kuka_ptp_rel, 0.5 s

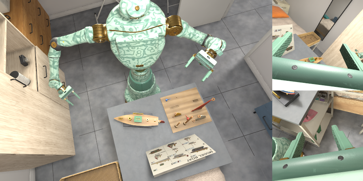R joints -20 84 -20 73 -26 57 -131, 354 -534 192, 55 56 -62, 71 -70 0, 62. L joints -1 53 39 132 -94 68 -20, 386 305 570, 70 -70 -12, -66 -70 27, 110. Torso joints 479. Base. Camera 803 8 1414, -37 -4 -93, 7 100 -7

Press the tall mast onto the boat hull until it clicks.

R: PTP_REL {A1 0.06, A2 -0.03, A3 -0.01, A4 -0.03, A5 -0.07, A6 0.03, A7 0.03}
L: PTP_REL {A1 -5.72, A2 -0.03, A3 -5.21, A4 0.43, A5 -9.82, A6 -3.87, A7 1.53}
